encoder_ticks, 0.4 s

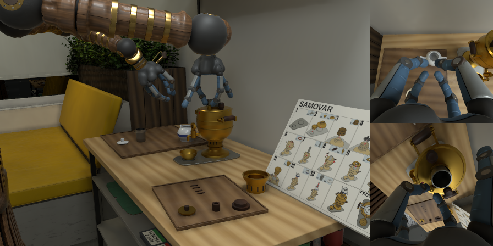R joints 21 78 -82 87 78 -97 138, 726 -7 236, 0 0 -100, 29 -96 0, 18, tips 0 -19 178, 134 0 167, 0 19 178, -132 0 169. L joints 65 93 -109 132 38 -63 -143, 680 281 237, 64 -1 -77, 53 -71 45, 30, tips 0 25 179, 24 0 179, 0 -25 179, -25 0 179. Torso joints 389. Base. Camera 38 -1150 451, 44 87 -22, 89 -46 -4
2289,2939,1111,3037,2930,950,3614,18,0,-19,178,134,0,167,0,19,178,-132,0,169,2790,3104,813,3545,2481,1330,426,30,0,25,179,24,0,179,0,-25,179,-25,0,179,389,0,0,2048

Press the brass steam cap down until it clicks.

2288,2943,1116,3036,2934,944,3613,5,0,-12,179,146,0,158,0,12,179,-146,0,158,2790,3104,813,3545,2481,1330,426,30,0,25,179,25,0,179,0,-25,179,-25,0,178,389,0,0,2048
